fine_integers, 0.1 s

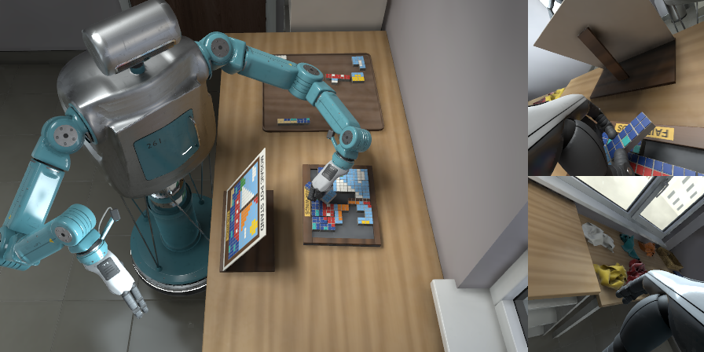R 474 -329 230, 0 0 -100, 100 0 0, 96, tips 15 -12 123, 21 106 124, 4 106 125. L 502 285 55, -2 0 -100, -8 100 0, 9, tips 18 -30 107, 18 -63 108, 7 -44 63. Base. Camera 1015 -354 1299, -45 36 -82, 65 76 -2
47364,-32938,23030,22203,22209,-20,9600,1501,-1200,12308,2122,10562,12426,404,10632,12533,50175,28500,5550,1328,-31192,50,870,1789,-2991,10654,1767,-6276,10834,654,-4446,6321,0,0,0

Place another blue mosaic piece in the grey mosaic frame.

47387,-32967,23013,22208,22214,-10,9600,1500,-1198,12309,2123,10560,12426,403,10630,12534,55796,25680,4980,6706,-30703,-50,0,1754,-3669,10254,1983,-5351,10326,654,-4396,6383,-11,2,0
